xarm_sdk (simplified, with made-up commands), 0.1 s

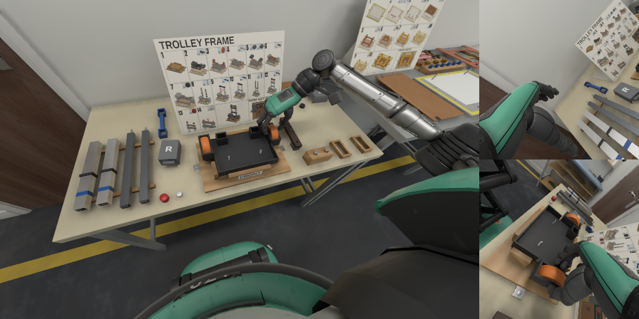R 480 -267 848, 0 0 -100, 2 100 0, 40, tips 15 19 124, 23 75 125, 6 74 125, -10 40 63, -22 39 57. L 467 329 1062, 23 -11 -97, -87 41 -26, 96, tips 15 12 123, 21 -106 124, 4 -106 125, -13 -107 122, -28 -104 102. Base. Head -17 47. Camera 146 -24 1243, 51 -20 -83, -29 -95 5
right.set_servo_cartesian([480.2, -267.3, 847.9, -179.9, 0.3, 178.9])
right.set_gripper_position(358)
right.move_thumb(14.7, 19.2, 123.9)
right.move_index(23.4, 75.1, 125.1)
right.move_middle(5.8, 74.1, 125.1)
right.move_ring(-9.5, 40.4, 63.2)
right.move_little(-21.7, 38.9, 56.6)
left.set_servo_cartesian([467.1, 329.4, 1061.9, -165.2, -0.2, -115.2])
left.set_gripper_position(850)
left.move_thumb(15.1, 12.0, 123.1)
left.move_index(21.1, -105.7, 124.2)
left.move_middle(4.0, -106.2, 125.3)
left.move_ring(-12.5, -106.9, 121.6)
left.move_little(-28.1, -104.4, 102.2)
base.move(0.0, 0.0, 0.0)
head.move(-17.3, 47.4)

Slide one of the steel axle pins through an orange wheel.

right.set_servo_cartesian([480.4, -267.3, 858.4, -179.9, 0.3, 178.9])
right.set_gripper_position(360)
right.move_thumb(14.8, 18.6, 123.9)
right.move_index(23.4, 73.9, 125.1)
right.move_middle(5.8, 74.2, 125.0)
right.move_ring(-9.5, 40.6, 64.6)
right.move_little(-21.0, 38.9, 58.2)
